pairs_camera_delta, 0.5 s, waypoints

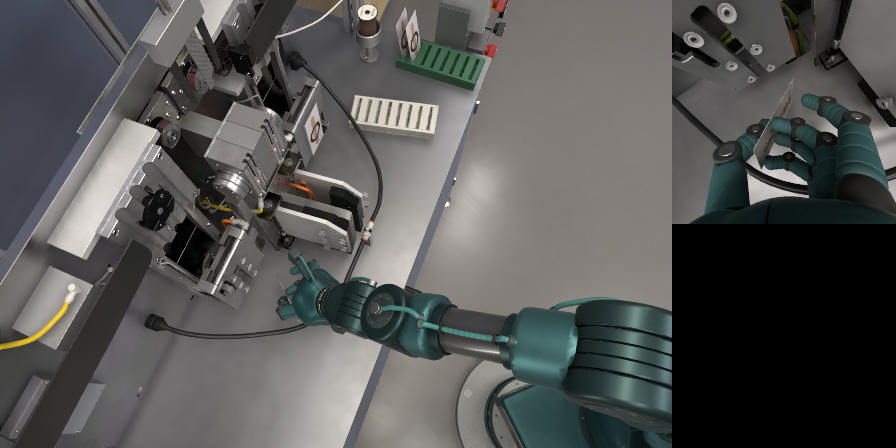R -81 137 967, -49 2 87, 72 -56 42, 0, tips 0 -22 146, 35 27 147, 12 -6 135, -12 -5 136, -35 -17 120. Camera 1035, -10 -34 -94

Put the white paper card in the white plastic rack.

position x=-1 y=-3 z=-14 rotation rx=-0.6 ry=+0.4 rz=-0.1 thumb thumb_x=+0 thumb_y=+4 thumb_z=-1 index index_x=+0 index_y=+0 index_z=+0 middle middle_x=+0 middle_y=-4 middle_z=-3 ring ring_x=+0 ring_y=+0 ring_z=+0 little little_x=+0 little_y=-3 little_z=-3
